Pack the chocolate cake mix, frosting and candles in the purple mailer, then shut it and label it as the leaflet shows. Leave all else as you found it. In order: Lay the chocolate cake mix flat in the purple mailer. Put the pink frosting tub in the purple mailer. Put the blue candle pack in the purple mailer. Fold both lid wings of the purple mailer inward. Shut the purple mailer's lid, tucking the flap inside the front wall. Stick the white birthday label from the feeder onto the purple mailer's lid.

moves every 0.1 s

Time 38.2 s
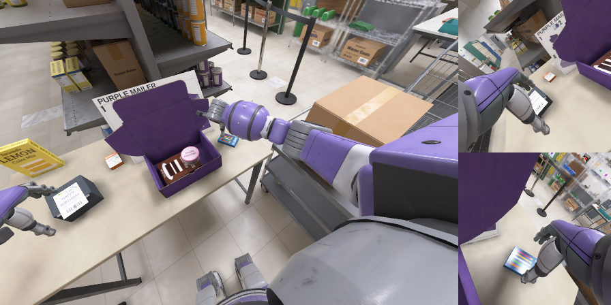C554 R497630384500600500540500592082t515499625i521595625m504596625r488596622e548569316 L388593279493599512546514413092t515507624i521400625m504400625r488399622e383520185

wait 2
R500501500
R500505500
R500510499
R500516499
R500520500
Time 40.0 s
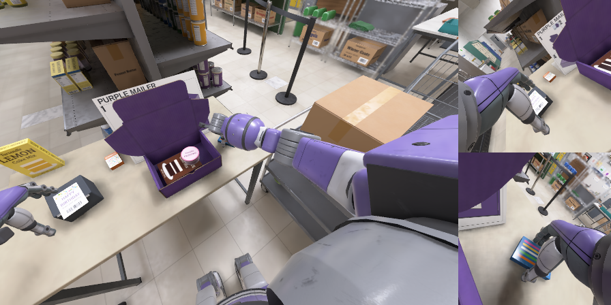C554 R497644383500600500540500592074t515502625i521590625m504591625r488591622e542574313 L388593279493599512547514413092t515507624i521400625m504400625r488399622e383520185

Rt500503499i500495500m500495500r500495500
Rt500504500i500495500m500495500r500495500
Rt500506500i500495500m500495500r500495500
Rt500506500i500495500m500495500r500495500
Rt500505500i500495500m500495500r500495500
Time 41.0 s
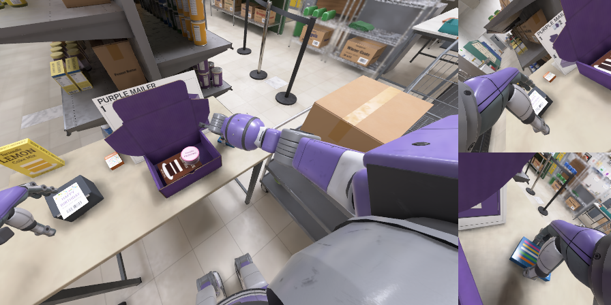C554 R497644383500600500540500592056t516510624i521581625m504581625r487580622e542574313 L388593279493599512547514413092t515507624i521400625m504400625r488399622e383520185

Rt500513499m500497500
Ri500493499m500496500
R500501500
Rt499512499
Ri500493500
R500501500
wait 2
R500492500
R500481499
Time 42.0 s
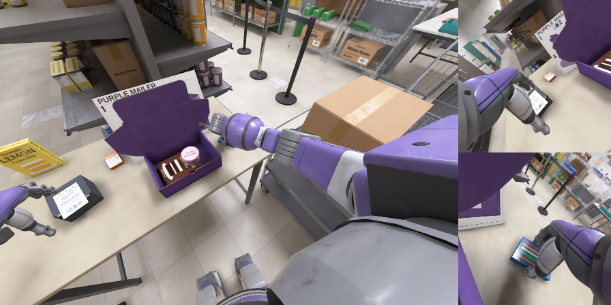C554 R497644383500600500540500592055t515511624i521581625m504581625r487580622e543573313 L388593279493599512547514413092t515507624i521400625m504400625r488399622e383520185

R502468497e518491507 L500499500
R504461492e523489508
R506456485500499500500
R506455479499497500500
R501459473499494501500
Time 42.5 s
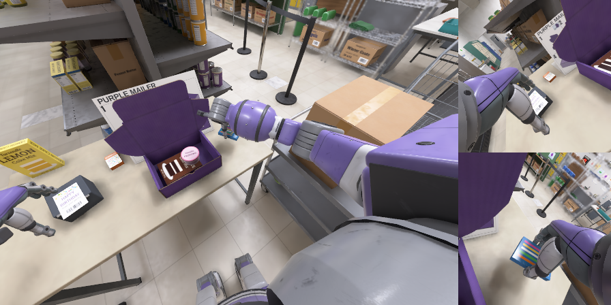C554 R499625378499600501539500592055t515511624i521580625m504581625r487580622e556569315 L388593279493599512547514413092t515507624i521400625m504400625r488399622e383520184

R492467467499490500500
R483474462499487500500
R476479459499484500500e504497501
R471486461499482500500e497498502
R466490465499481500500e489501502
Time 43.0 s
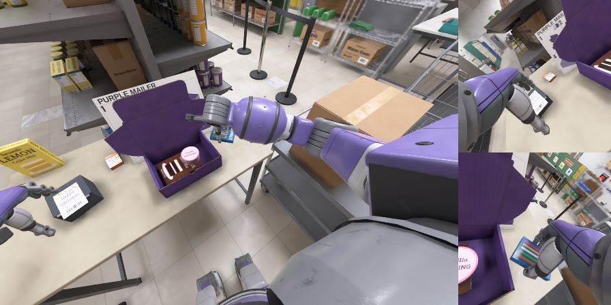C554 R490609358499600500514500599055t515511624i521580625m504581625r487580622e560567315 L388593279493599512547514413092t515507624i521400625m504400625r488399622e383520185

R460497469499481500500e481504502
R457502475499482500500e476504502
R453507479500481500500e472504501
R451510482500481500500e469503500
R451511484500481500500
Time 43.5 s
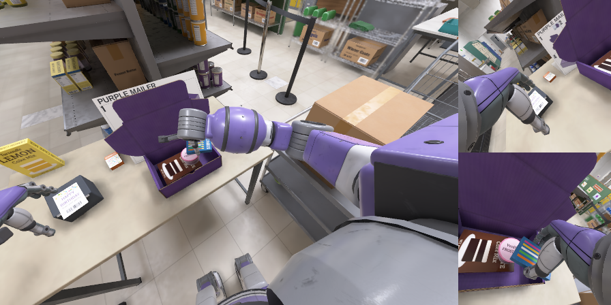C554 R466610344500600499479501598055t515511624i521580625m504581625r487580622e547569316 L388593279493599512547514413092t515507624i521400625m504400625r488399622e383520184

R450511484501481500500
R451512483501481500500
R452511484500482501500
R461509488500485501500e474498497
R474506492501490501500e483497499
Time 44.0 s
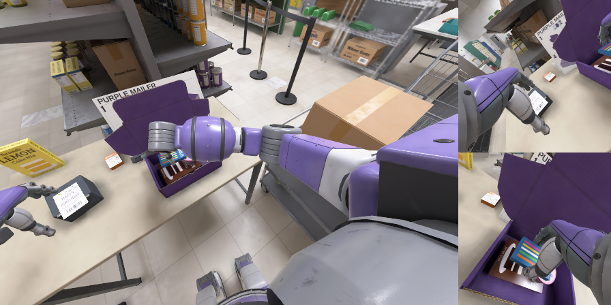C554 R441616336500600500448501585055t515511624i521580625m504581625r487580622e530570314 L388593279493599512547514413092t515507624i521400625m504400625r488399622e383520185

R486504495500494501500
R492502497
R496500499500499500500
hold
hold
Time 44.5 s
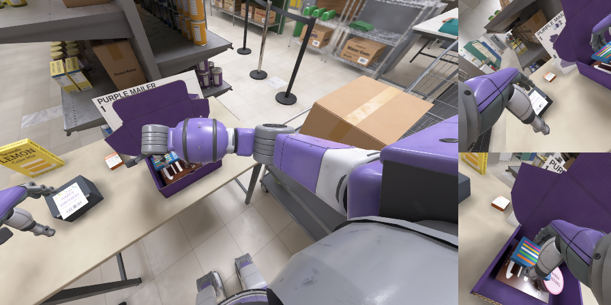C554 R436617334500600500443500582055t515511624i521580625m504581625r487580622e527569313 L388593279493599512547514413092t515507624i521400625m504400625r488399622e383520184

hold
R500508500500500501500
R500517500
R501526500
R500531500
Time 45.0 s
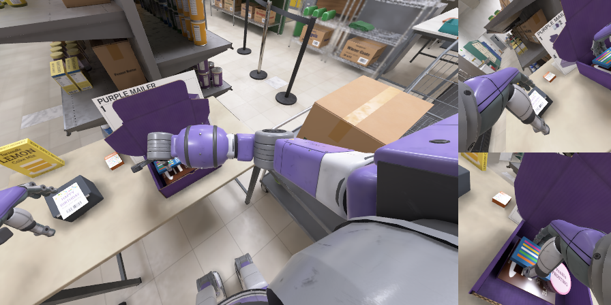C554 R436625334500600500443500582055t515511624i521580625m504581625r487580622e527572312 L388593279493599512547514413092t515507624i521400625m504400625r488399622e383520184

R500531500
R500527499
R500518500
R500511500t499509500i500495500m500498500
R500504500t500503500i500498500m500499500r500499500
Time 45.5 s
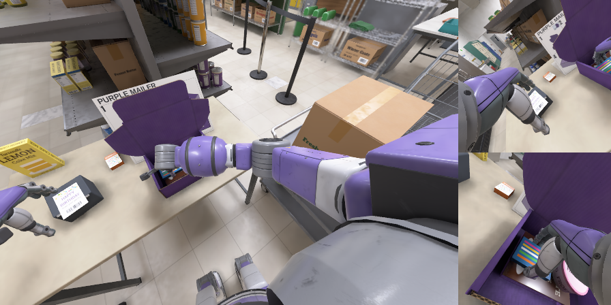C554 R436636334499600500443500582055t515510624i521581626m504581625r487580622e526576308 L388593279493599512547514413092t515507624i521400625m504400625r488399622e383520184

Rt500499500i500501500m500501500r500501500
Rt500499500r500502500
Rt500499500i500502500m500502500r500502500
Rt500498500i500502500m500503500r500503500
Rt500495500i500507500m500507500r500507500
Rt500492500i500510500m500512500r500511500
Rt500494500m500512500
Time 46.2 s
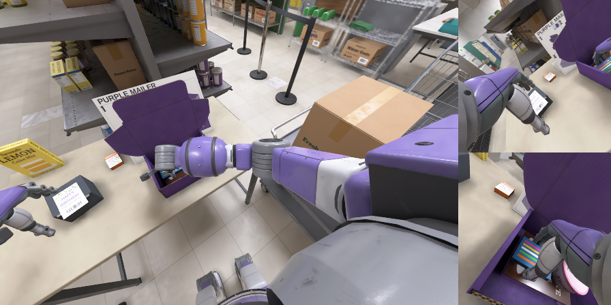C554 R436636334499600500443500582070t515504625i521589626m504589625r487589622e526576308 L388593279493599512547514413092t515507624i521400625m504400625r488399622e383520184

Rm500509500
hold
hold
hold
R500490500m500499500e501493506 L502495511t500494500i500505500m500505500r500506500
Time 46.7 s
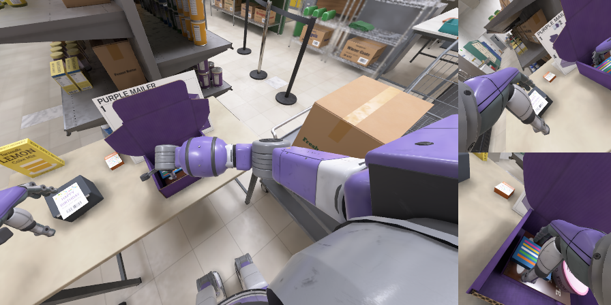C554 R436636334500600500443500582080t515501624i521593626m504597625r487594622e526576308 L388593279493599512547514413092t515507624i521400625m504400625r488399622e383520184

R500478500m500498500 L505489523499499499500t500488500i500511500m500511500r500511500
R500466501m500496500 L508483535498498498500t500488500i500511500m500512500r500512500
R502461501t500502500i500498500m500498500r500498500 L510479543498497498500t500489500i500511500m500512500r500512500
R508459505t500508500i500492500m500493500r500493500 L511477546498497499500t500488500i500511500m500512500r500512500
R518463508t500512500i500489500m500488500r500489500 L511477546497498499500t500488500i500511500m500512500r500512500e496528555
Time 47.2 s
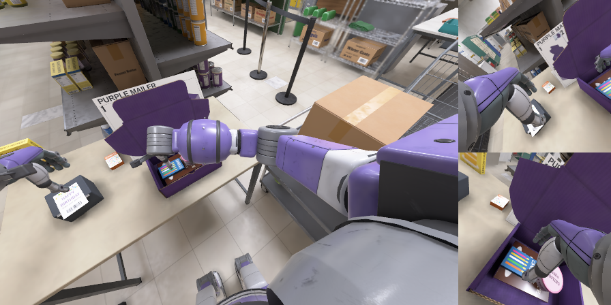C554 R439617336499600500443499582069t515505625i521588626m504591625r487589622e529570313 L393583300496600508551509414054t515488625i521419626m504419626r488419622e379535202

R529467513t500511500i500489500m500488500r500489500 L511477546497498499500t500490500i500511500m500511500r500510500e499520558
R537470517t500510500i500489500m500488500r500489500 L511477547498497499500t500498500i500505500m500505500r500505500e503515559
R542473518t500510500i500494500m500489500r500490500e539484513 L511479546498497499500t500498500i500504500m500503500r500503500e508511558
R543471519i500495500m500495500r500495500 L511480547498497499500t500501500e512505556
R542472519t500502500i500496500m500496500r500496500 L512494545498497499500t500496499i500504499m500502499
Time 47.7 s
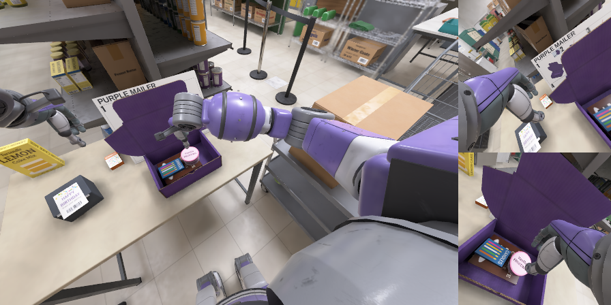C554 R459601345499600500443499582039t515520625i521575626m504575625r487575622e547563320 L399572326498600503555503417040t515482625i521428626m504427626r488427622e382542233

R542472519i500498500m500499500 L512506543498498498500t500498500i500501500m500501500
R541473518t500504499i500496499m500497500 L510513532499498499500t500497500i500501500m500501500
R541471519t500501500i500498500m500499500 L507512522500498500500t500499500i500499500m500499500
R536473522t500505499i500497499m500499499 L504509512500499500500
R528476525t500499500i500501500m500500501 L502504506
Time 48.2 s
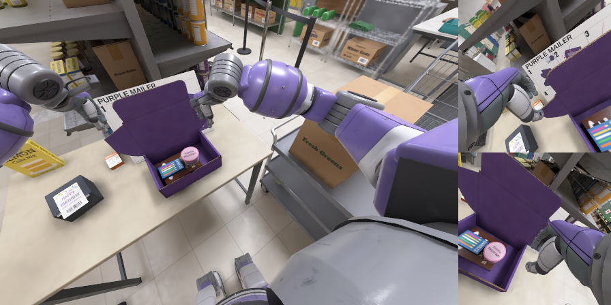C554 R480586356499600500443499582033t515523624i521570625m504572625r487573622e567554321 L403577339500600500557500418036t515479624i521428625m504427625r488427622e389545250

R518478531m500500501 L500502503
R508480536 L500501502
R496483542m500500499e484486511
R488485545
R481489543
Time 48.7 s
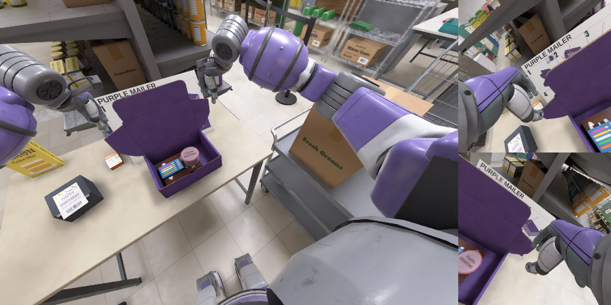C554 R481576377499600499443500582036t515521624i521572625m504572625r487573622e563546325 L403577339500600500557500418036t515479624i521428625m504427625r488427622e389546250

R477492539
R477500525
R479505510
R485506502
R492503500501500500500
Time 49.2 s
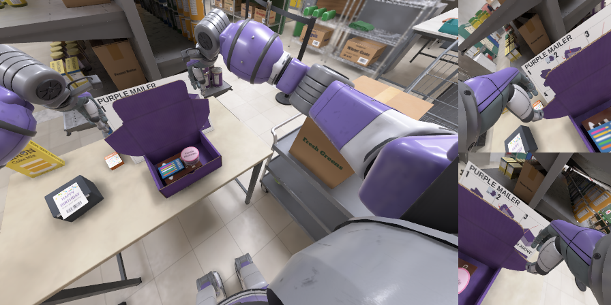C554 R471576386500600500443500582036t515521624i521572625m504572625r487573622e548544328 L403577339500600501557500418036t515479624i521428625m504427625r488427622e389546250

R497502500
R499502500
R499501500
hold
hold
hold
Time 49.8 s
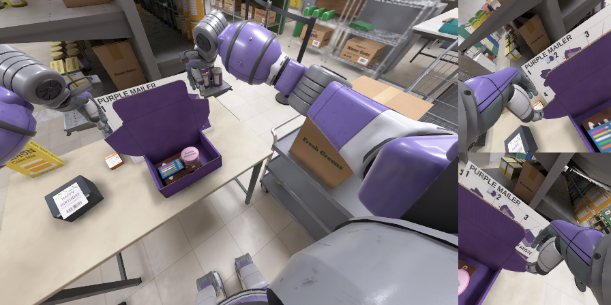C554 R470577386500600500443500582036t515521624i521572625m504572625r487573622e547544328 L403577339500600501557500418036t515479624i521428625m504427625r488427622e389546250

R500505500 L500506500
R500511500 L500512500
R501517499 L500517500
R501520499 L500519500499500500500
R501521500 L501522499
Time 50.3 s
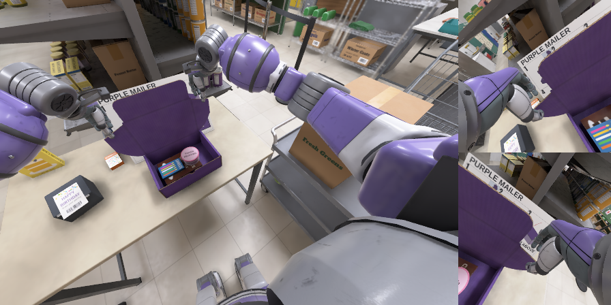C554 R470585386500600500443500582036t515521624i521572625m504572625r487573622e548547327 L403585339500600500557500418036t515479624i521428625m504427625r488427622e390548249

R500522500 L501522500
R500518500 L500519500
R500514500 L500513500
R500507500 L500507499
L500502500
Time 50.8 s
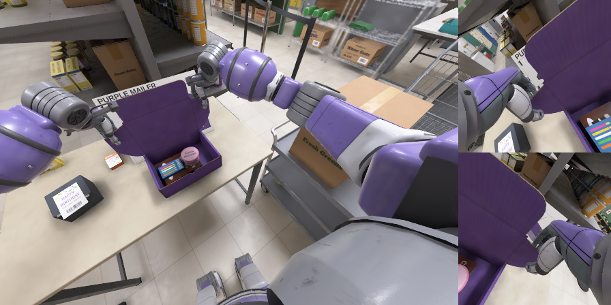C554 R470592386500600500443500582036t515521624i521572625m504572625r487573622e548551326 L403592339500600500557500418036t515479624i521428625m504427625r488427622e391552248

hold
Rt500502500i500498500m500498500r500496500 Lt500498500i500502500m500502500r500503500
Rt500504500i500496500m500496500r500494500 Lt500496500i500504500m500505500r500505500
Rt500504500r500494500 L500500500t500496500i500504500r500505500
Rt500504500i500496500m500496500r500494500 Lt500496500i500504500m500505500r500505500
Rt500503500i500496500m500496500r500494500 Lt500496500i500504500m500505500r500505500
